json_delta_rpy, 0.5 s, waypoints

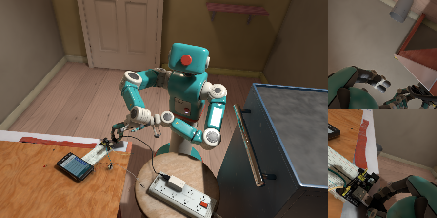R 486 -141 769, 39 -4 -92, -21 -98 -5, 11, tips 9 20 82, 14 40 83, 4 42 81, -6 28 37, -14 27 34. L 411 -122 772, 96 -28 2, 28 96 10, 20, tips 10 -16 82, 15 -46 83, 4 -46 83, -7 -26 44, -14 -26 40. Camera 953 245 1426, -71 -29 -64, -43 90 6

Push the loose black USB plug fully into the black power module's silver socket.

{"right": {"position": {"x": 3.0, "y": 1.0, "z": 2.7}, "rotation": {"roll": 0.9, "pitch": 5.5, "yaw": -2.3}, "grip": 0.00, "thumb": {"thumb_x": 3.3, "thumb_y": 16.2, "thumb_z": -6.1}, "index": {"index_x": -0.9, "index_y": -13.9, "index_z": -5.5}, "middle": {"middle_x": 0.0, "middle_y": -3.5, "middle_z": -1.4}, "ring": {"ring_x": 0.0, "ring_y": 0.1, "ring_z": -0.3}, "little": {"little_x": 0.2, "little_y": 0.0, "little_z": 0.1}}, "left": {"position": {"x": 0.1, "y": 0.0, "z": -0.1}, "grip": 0.32, "thumb": {"thumb_x": 0.1, "thumb_y": 0.2, "thumb_z": 0.0}, "index": {"index_x": -0.2, "index_y": 0.4, "index_z": -0.1}, "middle": {"middle_x": 0.0, "middle_y": -0.1, "middle_z": 0.0}, "ring": {"ring_x": -0.1, "ring_y": 0.0, "ring_z": -0.8}, "little": {"little_x": 0.2, "little_y": 0.0, "little_z": 0.1}}}
